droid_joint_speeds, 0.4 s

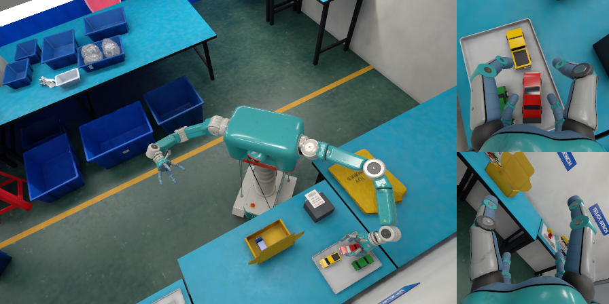R joints 3 56 32 106 130 -70 33, 418 -405 204, 50 86 -7, 86 -50 9, 126, tips 0 -73 123, 72 0 123, 0 72 123, -72 0 123. L joints 75 100 -92 70 -25 71 -138, 453 565 74, 30 -57 -76, -36 -81 46, 81, tips 0 48 123, 47 0 123, 0 -47 123, -47 0 123. Torso joints 317. Base. Camera 901 278 1522, -46 -28 -84, -35 93 -12

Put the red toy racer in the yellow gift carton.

[0.00, 0.00, 0.00, 0.00, 0.00, 0.00, 0.00, 0.00, 0.000, 0.000, 0.000, 0.000, 0.000, 0.000, 0.000, 0.000, 0.000, 0.000, 0.000, 0.000, -0.14, -0.07, -0.02, -0.01, 0.08, -0.12, -0.12, 0.35, 0.000, 0.000, 0.000, 0.000, 0.000, 0.000, 0.000, 0.000, 0.000, 0.000, 0.000, 0.000, 0.000, 0.000, 0.000, 0.000]
